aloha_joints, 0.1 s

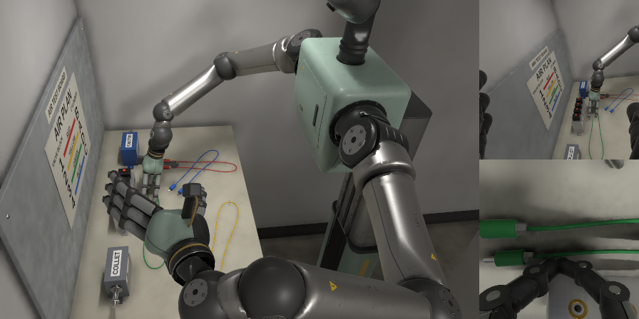R joints 54 46 -80 78 -48 -24 8, 609 -298 901, 32 5 -94, -17 99 -1, 0, tips 0 -8 144, 23 80 144, 0 4 146, -23 86 141. L joints 28 79 2 93 -59 62 130, 511 359 1484, 28 -96 -10, -91 -23 -34, 126, tips 0 76 145, 23 -74 147, 0 -74 147, -23 -74 147. Torso joints 937. Base. Camera 472 839 1939, -15 -76 -63, -99 15 5
[0.482, 1.383, 0.035, 1.624, -1.037, 1.090, 2.274, 1.00, 0.000, 0.076, 0.145, 0.023, -0.074, 0.147, 0.000, -0.074, 0.147, -0.023, -0.074, 0.147, 0.941, 0.806, -1.395, 1.366, -0.829, -0.428, 0.144, 0.00, 0.000, -0.008, 0.144, 0.023, 0.080, 0.144, 0.000, 0.004, 0.146, -0.023, 0.086, 0.141, 0.937, 0.000, 0.000, 0.000]

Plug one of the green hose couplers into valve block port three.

[0.481, 1.383, 0.036, 1.624, -1.038, 1.090, 2.274, 1.00, 0.000, 0.076, 0.145, 0.023, -0.074, 0.147, 0.000, -0.074, 0.147, -0.023, -0.074, 0.147, 0.915, 0.867, -1.405, 1.476, -0.816, -0.462, 0.182, 0.00, 0.000, 0.006, 0.137, 0.023, 0.078, 0.145, 0.000, -0.019, 0.133, -0.023, 0.082, 0.144, 0.937, 0.000, 0.000, 0.000]
